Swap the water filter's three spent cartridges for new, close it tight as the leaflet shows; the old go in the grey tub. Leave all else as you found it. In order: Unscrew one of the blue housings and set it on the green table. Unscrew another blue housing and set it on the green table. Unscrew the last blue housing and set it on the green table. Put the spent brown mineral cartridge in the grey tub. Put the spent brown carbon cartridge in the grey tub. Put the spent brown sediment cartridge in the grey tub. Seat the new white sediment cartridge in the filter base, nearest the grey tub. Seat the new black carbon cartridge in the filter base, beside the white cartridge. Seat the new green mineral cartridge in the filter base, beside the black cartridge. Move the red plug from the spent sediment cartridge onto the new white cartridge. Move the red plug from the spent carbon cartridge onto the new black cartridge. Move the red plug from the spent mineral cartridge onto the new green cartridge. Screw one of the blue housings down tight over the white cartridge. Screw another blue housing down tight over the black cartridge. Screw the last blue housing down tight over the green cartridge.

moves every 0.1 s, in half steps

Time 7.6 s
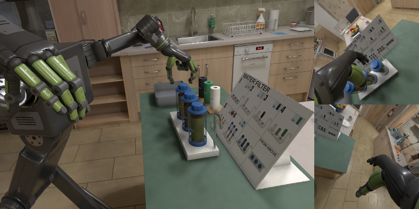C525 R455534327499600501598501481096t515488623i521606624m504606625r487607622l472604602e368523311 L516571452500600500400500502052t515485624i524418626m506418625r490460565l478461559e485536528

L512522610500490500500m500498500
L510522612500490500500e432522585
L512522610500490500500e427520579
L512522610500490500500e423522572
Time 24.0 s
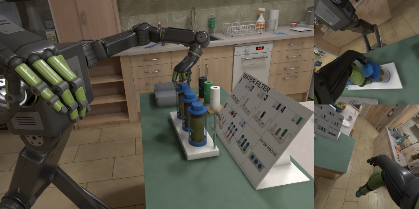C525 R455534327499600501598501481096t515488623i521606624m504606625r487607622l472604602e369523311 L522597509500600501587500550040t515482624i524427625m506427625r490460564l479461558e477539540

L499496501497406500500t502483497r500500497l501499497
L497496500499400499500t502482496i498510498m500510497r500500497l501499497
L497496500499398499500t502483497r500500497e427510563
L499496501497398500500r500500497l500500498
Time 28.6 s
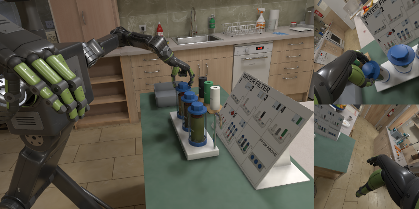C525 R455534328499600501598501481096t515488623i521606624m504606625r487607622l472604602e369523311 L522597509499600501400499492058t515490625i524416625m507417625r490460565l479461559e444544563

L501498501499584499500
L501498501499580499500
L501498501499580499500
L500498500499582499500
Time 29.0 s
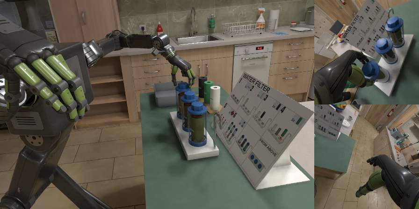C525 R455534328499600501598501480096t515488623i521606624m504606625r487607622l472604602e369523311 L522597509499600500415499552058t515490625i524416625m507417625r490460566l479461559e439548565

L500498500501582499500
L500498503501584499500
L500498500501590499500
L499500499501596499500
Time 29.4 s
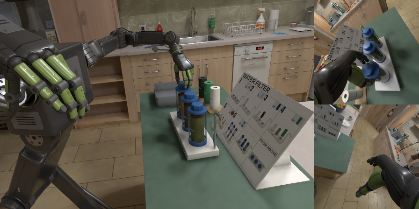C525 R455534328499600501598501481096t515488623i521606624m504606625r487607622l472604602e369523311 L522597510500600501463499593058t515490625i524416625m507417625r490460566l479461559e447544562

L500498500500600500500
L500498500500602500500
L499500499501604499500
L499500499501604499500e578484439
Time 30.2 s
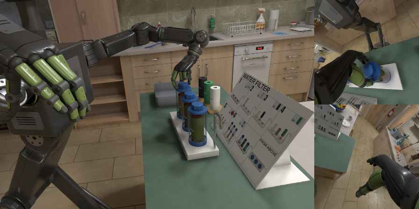C525 R455534327499600501598501480096t515488623i521606624m504606625r487607622l472604602e369523311 L522597509500600499591500542058t515490625i524416625m507417625r490460566l479461559e477538540

L497498503501544499500
L497498503501518499500
hold
hold
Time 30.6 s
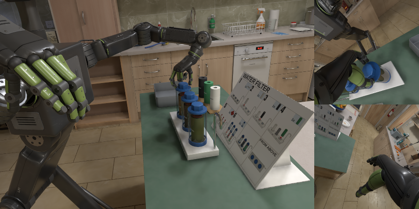C525 R455534327499600501598501481096t515488623i521606624m504606625r487607622l472604602e369523311 L522597509500600499597500523058t515490625i524416625m507417625r490460566l479461559e479538537

hold
L499498501t500495500i499505500m500505500
L499498501501500501500
Li500505500m500505500
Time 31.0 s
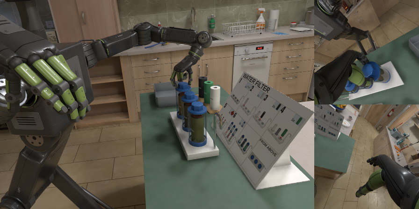C525 R455534327499600501598501481096t515488623i521606624m504606625r487607622l472604602e369523311 L522597509500600500597500524052t515487625i524420625m507420625r490460566l479461559e479538537

L499498501500498500500t500496500i500505500m500505500
Lt500496500i500505500m500505500
L496498501i500505500m500505500
Lt500496500i500505500m500505500
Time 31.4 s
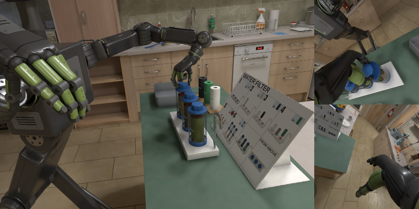C525 R455534327499600501598501480096t515488623i521606624m504606625r487607622l472604602e369523311 L522597509500600500597500524043t515484625i524426625m506426625r490460566l479461559e479538537

L499498501500494500500t499500500i500505500m500499500
L499498501500474500500i500505500e492494509
L499498501500452500500t500493499i500502499m500503499
L499498499500428500500t502485498i499505499m500507499r500500497l500500498
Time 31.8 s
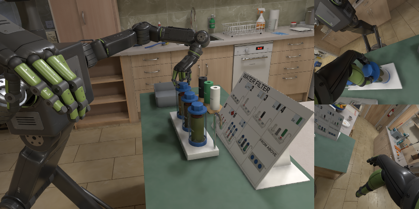C525 R455534327499600501598501481096t515488623i521606624m504606625r487607622l472604602e369523311 L522597510500600501591500542042t514484625i524428626m507425625r490460566l479461559e477538539

L499498499499408499500t503481496i498507498m499510498
L500498500499400499500t502485497m499508498l501500497e438506560
L499496501497398500500t501489498i499506499m500507498r500500497
L500496500497398500500t501488498i499508499m500508498l501499498
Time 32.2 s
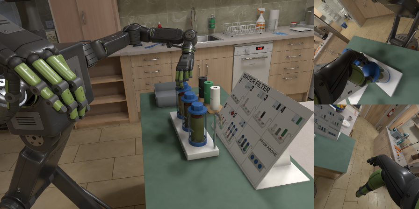C525 R455534328499600501598501481096t515488623i521606624m504606625r487607622l472604602e369523311 L522597509499600500530500595040t516481624i524427625m506426625r490460562l479460556e465540551

L500498500499398501500t501486497i499508498r500500497l500499498
L499496501500398500500t501484497i499509498m500509498r500500497l500500498
L500496503499400499500l500500498
L500496503499406499500m500510497r500499497l500499498
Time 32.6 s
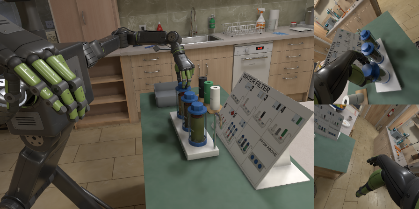C525 R455534327499600501598501480096t515488623i521606624m504606625r487607622l472604602e369523311 L522597509499600500456500590039t516481624i525427625m506425626r491460559l479460553e448545562

L500496503500412500500i498509498l500499498
L500498503500414500500
L500498503500416500500r499499499l500499498
L500498503500418500500
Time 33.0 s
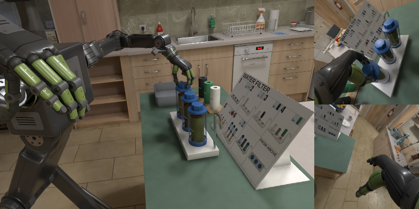C525 R455534327499600501598501480096t515488623i521606624m504606625r487607622l472604602e369523311 L522597509499600500415500553039t516481624i524427625m506426625r490459557l478459552e439548565

L499498504500418500500
L499498504501416501500r500498499
L499498504501410501500e542472483
L497498506501404501500
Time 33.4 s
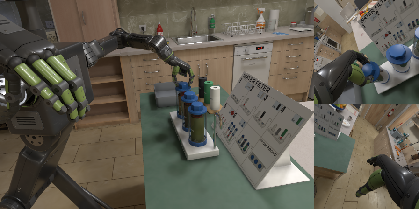C525 R455534327499600501598501480096t515488623i521606624m504606625r487607622l472604602e369523311 L522596509500600499402500482039t516480624i524427625m506425625r490457556l478458550e444546563

L497498506501402501500e575456464
L497498506501398501500
L497498506500396503500e586458442
L496498504500398503500t498484497
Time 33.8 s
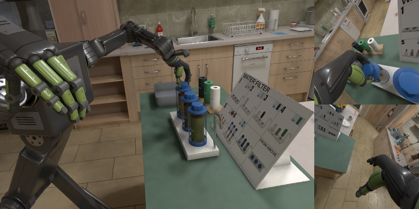C525 R455534327499600501598501480096t515488623i521606624m504606625r487607622l472604602e369523311 L523596509501600499434499425039t517481624i524427625m506426625r490457556l478458550e461537554

L494498506501398501500t498487497i499508498m500508498
L494498506500398503500t497485497i498509498e562484440
L494500503500398503500t498483497m500508498e554480440
L494500503500398503500e542478446
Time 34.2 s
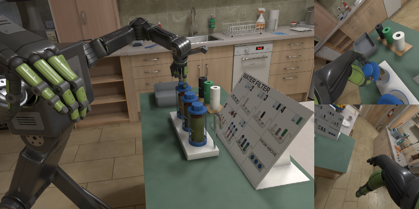C525 R455534327499600501598501480096t515488623i521606624m504606625r487607622l472604602e369524311 L523596509501600500514500401040t516482624i524428625m507427625r490457556l478458550e475532541

L493498501499412501500i499508499e531478455
L493498501499432501500
L493498501499458501500
hold
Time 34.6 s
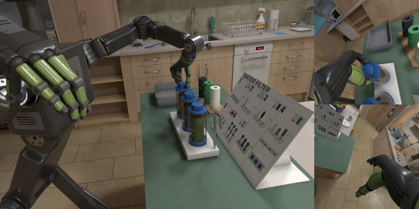C525 R455534327499600501598501481096t515488623i521606624m504606625r487607622l472604602e369524311 L522596510500600501554500416040t516483625i524429625m507427625r490457556l478458550e479530534

hold
L496500501500500500500t498483496i498506498m500506498
Lt499492499i499503499m500503499
L499498501t501500500i500499500m500499500
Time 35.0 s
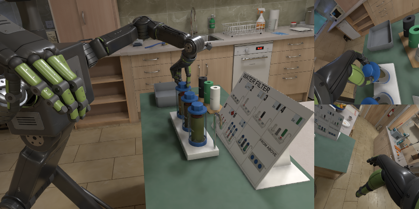C525 R455534327499600501598501481096t515488623i521606624m504606625r487607622l472604602e369524311 L522596510501600501555501417040t516483624i524429625m507427625r490457556l478458550e480530534

L499498501497502500500t500502500i500497500m500498500
L497498500497506500500t500504500i500495500m500496500
L499498501500526500500t499508500i500488500m500491500r500502502l500501502
L499500501500550500500t499508499i500490500r500501504l500501503
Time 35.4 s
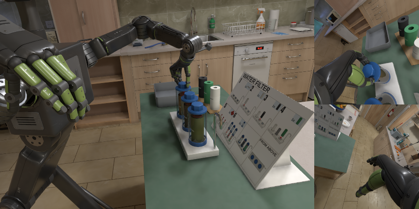C525 R455534327499600501598501481096t515488623i521606624m504606625r487607622l472604602e369524311 L522596510500600501543500410054t516489625i524420625m507421625r490458557l478459551e479530535

L499500501499576499500t499503500i500494500r500502507l501502506e476486524
L499500501499596499500l500501503
L497498500500604500500t499498500r500500504
L497498500500604500500r500500502l501501503
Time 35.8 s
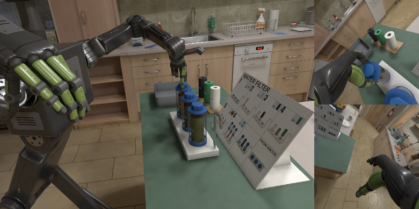C525 R455534327499600501598501481096t515488623i521606624m504606625r487607622l472604602e369523311 L522596510499600499473499404059t515491624i524417625m507417625r490459563l478460555e472529543

L497498500501606499500t500499500r500500502
L497500500501606499500l501501503
L499498499500606500500r500500502l500500502
L500498500499604499500r500501501
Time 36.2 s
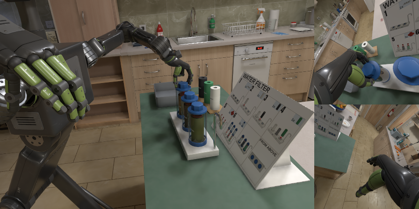C525 R455534327499600501598501481096t515488623i521606624m504606625r487607622l472604602e369523311 L522596509498600500412499453058t515490624i524417625m507417625r490459565l479461559e456537557

L499498501500600497500r500501501
L499498501500594497500
L500496500499588499500
L500498500499584499500
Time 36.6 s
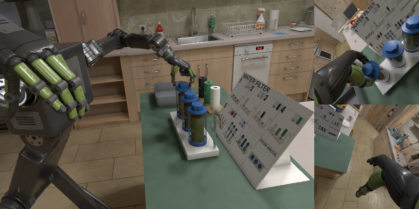C525 R455534328499600501598501480096t515488623i521606624m504606625r487607622l472604602e369523311 L522596509499600501402499521058t515490624i524417625m507417625r490460566l479461559e441546564

L501498501499582499500
L501498501500580500500
L501498501500580500500
L500498500500584500500
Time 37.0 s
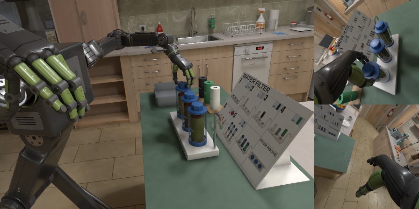C525 R455534328499600501598501480096t515488623i521606624m504606625r487607622l472604602e369523311 L522596509499600501427499568058t515490624i524417625m507417625r490460566l479461559e441547564

L500498503499586499500
L500498500499590499500
L499500499501596499500
L499500499501604499500
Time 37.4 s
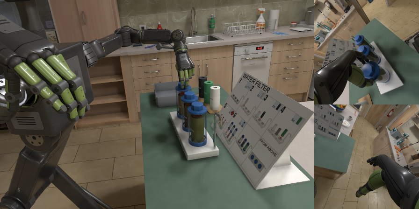C525 R455534328499600501598501481096t515488623i521606624m504606625r487607622l472604602e369523311 L522596510500600501497499600058t515490624i524417625m507417625r490460566l479461559e452543560

L500500500501606499500
L500498500501606499500
L497498500503606500500e576486437
L497500500503602500500e565480438
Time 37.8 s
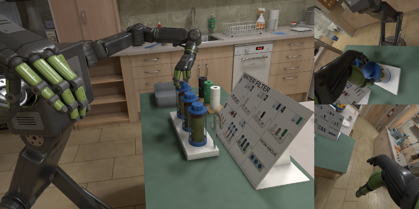C525 R455534328499600501598501480096t515488623i521606624m504606625r487607622l472604602e369523311 L522596509501600499569500572058t515490624i524417625m507417625r490460566l479461559e470540548

L499498501503582500500
L499498501503556500500
L497498503503528500500
hold
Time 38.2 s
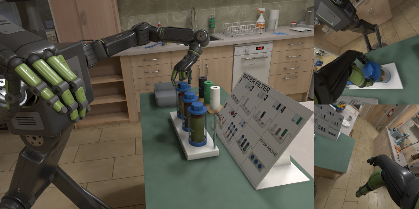C525 R455534327499600501598501480096t515488623i521606624m504606625r487607622l472604602e369523311 L522596509500600500590500544058t515490624i524417625m507417625r490460566l479461559e477538540

hold
L499500501500500500500
hold
hold
L497496500t500495500i500506500m500505500
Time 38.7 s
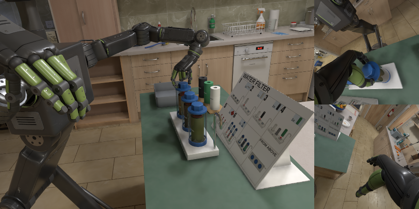C525 R455534327499600501598501481096t515488623i521606624m504606625r487607622l472604602e369523311 L522596509500600500590500543058t515490624i524417625m507417625r490460566l479461559e477539540

hold
L497498500500498500500t500495500
Lt500496500i500505500m500505500
L499498501500498500500t500496500i500505500m500505500
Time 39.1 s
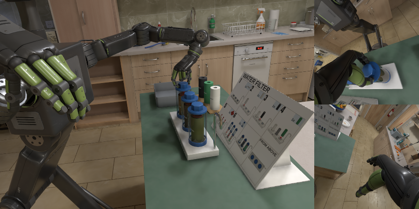C525 R455534327499600501598501480096t515488623i521606624m504606625r487607622l472604602e369523311 L522596509500600500590500544047t515485624i524423625m507423625r490460566l479461559e477539540

Lt500496500
Lt500501500i500504500m500505500
L496498501500494500500t500496500i499502500m499502500
L497498500500476500500t501484497i499507499m499507498r500500498l500500498e489496511
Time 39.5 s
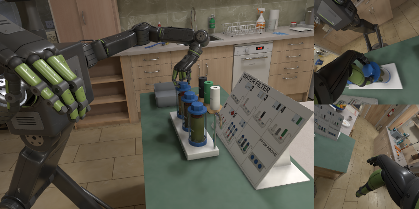C525 R455534327499600501598501480096t515488623i521606624m504606625r487607622l472604602e369523311 L522596509500600500589500545043t515484625i524427625m507426625r490460566l479461559e477539540

L499498501500452500500t502472493i498510497m499510496r500500497
L497498500499426499500t503470492i499512497m500512496l501500497
L497496500499404499500t503470492i498515497m500514496r500500497e439506558
L497496500497396500500r500500497l501499497
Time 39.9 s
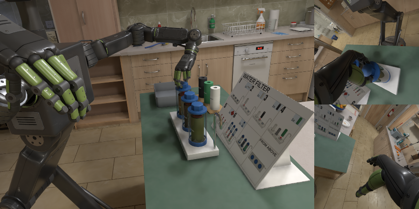C525 R455534328499600501598501481096t515488623i521606624m504606625r487607622l472604602e369523311 L522596509500600501553499585039t514481624i524428625m506427625r490460563l479461557e468539549

L497496500497394500500m500515495
L497496500499394501500t504471492r500500497l500500498
L499496501500394500500l500500498
L499496501499400499500t505471492m499515495r500499497l500500498
